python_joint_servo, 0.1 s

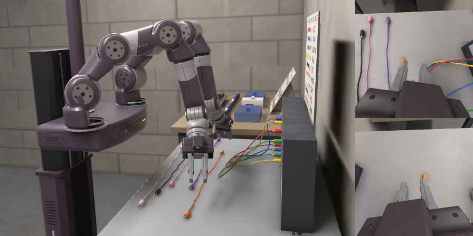R joints -26 39 25 103 116 -50 -18, 411 -187 100, 15 -70 -70, -97 -23 2, 29. L joints -6 34 31 105 92 -45 -17, 422 307 101, 16 69 -71, 96 -28 -5, 29. Torso joints 780. Base. Camera 641 -1209 510, -26 94 -21, 96 26 -3
right.servo_j([-0.460, 0.686, 0.438, 1.791, 2.016, -0.869, -0.318])
right.gripper.move(0.029)
left.servo_j([-0.111, 0.594, 0.543, 1.841, 1.611, -0.782, -0.301])
left.gripper.move(0.029)
torso.move(0.780)
base.move(0.000, 0.000, 0.000)

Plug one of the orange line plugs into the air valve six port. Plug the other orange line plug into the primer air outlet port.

right.servo_j([-0.412, 0.733, 0.459, 1.771, 2.072, -0.867, -0.240])
left.servo_j([-0.082, 0.647, 0.570, 1.799, 1.648, -0.788, -0.198])
